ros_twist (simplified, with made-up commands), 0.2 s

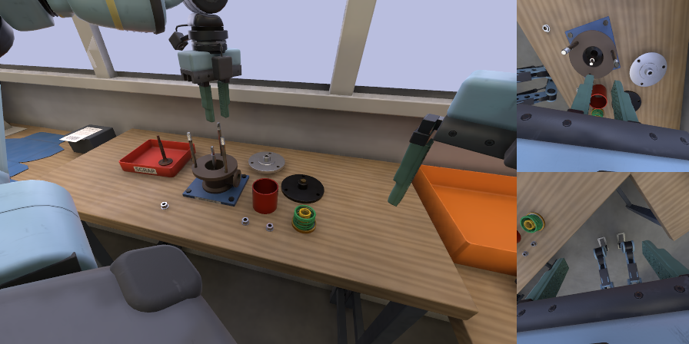R 431 17 207, 0 0 -100, 0 -100 0, 110. L 449 444 196, 0 0 -100, 100 1 0, 28. Camera 202 63 357, 57 58 -58, 71 -70 0

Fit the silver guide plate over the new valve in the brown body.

right_twist: {linear: {x: 0.000, y: 0.000, z: 0.000}, angular: {x: 0.00, y: 0.00, z: 0.00}}
right_gripper: {position: 0.110}
left_twist: {linear: {x: 0.204, y: -0.023, z: -0.021}, angular: {x: -0.01, y: -0.01, z: -0.04}}
left_gripper: {position: 0.028}
